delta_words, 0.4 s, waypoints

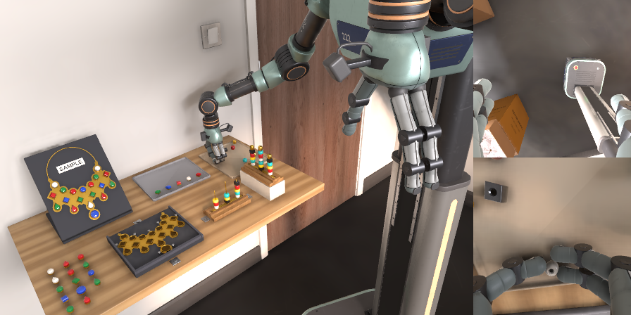R -135 735 1281, 1 100 0, 53 0 -85, 7, tips 0 -15 130, 12 7 131, -12 12 131. L 162 244 428, 0 100 0, -29 0 96, 126, tips 0 75 145, 12 -74 147, -12 -74 147. Base. Camera 739, -4 49 87, 100 8 0

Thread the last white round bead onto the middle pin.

R up 14 near 2 cw 2 close 7t500504498i500501499m500496499 L right 0 tipaway 0 B500500500
